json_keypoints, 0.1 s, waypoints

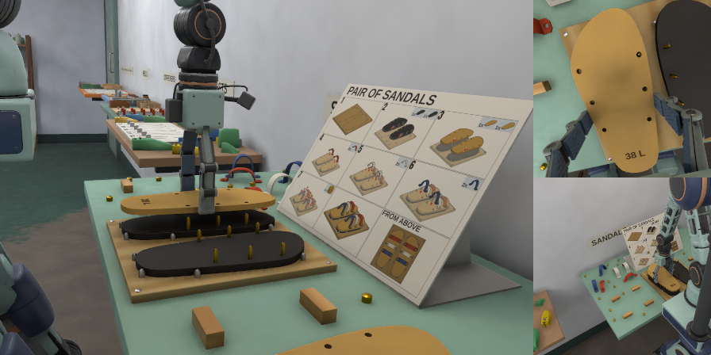R 345 -52 62, 0 0 -100, -1 -100 0, 103. Base. Camera 122 -788 283, 42 88 -23, 91 -42 5
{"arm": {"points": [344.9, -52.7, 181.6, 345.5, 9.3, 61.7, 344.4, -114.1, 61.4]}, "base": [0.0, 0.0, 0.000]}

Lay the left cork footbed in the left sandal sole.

{"arm": {"points": [344.4, -51.1, 182.2, 344.4, 10.2, 62.2, 344.4, -112.4, 62.2]}, "base": [0.4, 0.2, 0.000]}
